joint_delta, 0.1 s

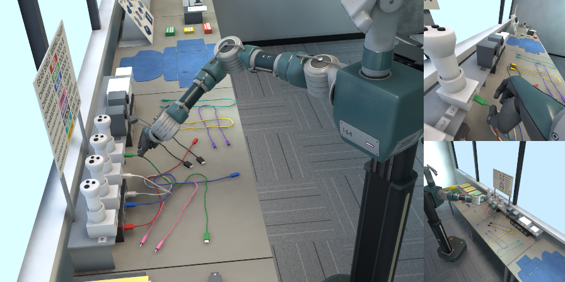R joints 73 79 -101 87 40 -75 158, 462 -625 144, 43 -26 -87, -51 -86 0, 7, tips 17 31 107, 18 63 108, 6 43 74, -10 40 66, -22 39 60. Torso joints 734. Base. Camera 1038 722 1168, -45 -69 -57, -82 58 -5

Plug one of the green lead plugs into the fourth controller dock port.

R488476499463503518502499t500500500i500500500m500500500r500500501l500500501 B500500500
